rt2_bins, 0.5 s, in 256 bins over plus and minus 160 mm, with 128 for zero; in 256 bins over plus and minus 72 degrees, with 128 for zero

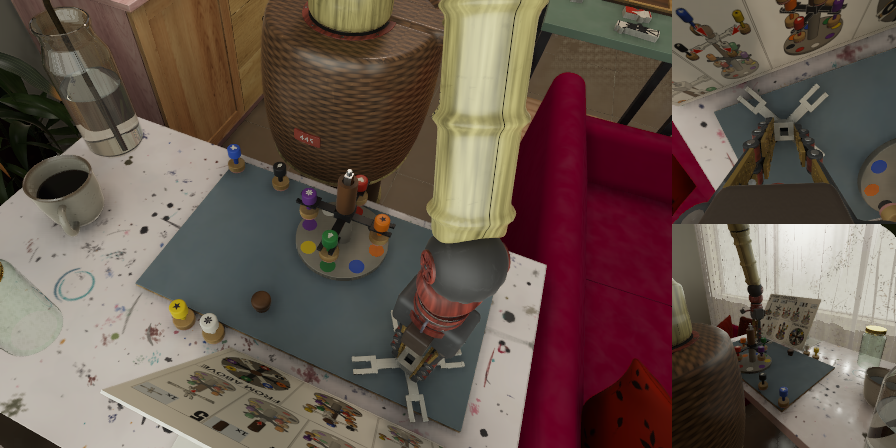R 513 358 38, 0 0 -100, -23 -97 0, 30. Camera 783 330 680, -55 -23 -80, -45 89 5

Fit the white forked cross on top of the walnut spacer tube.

0 100 113 186 128 128 132 216
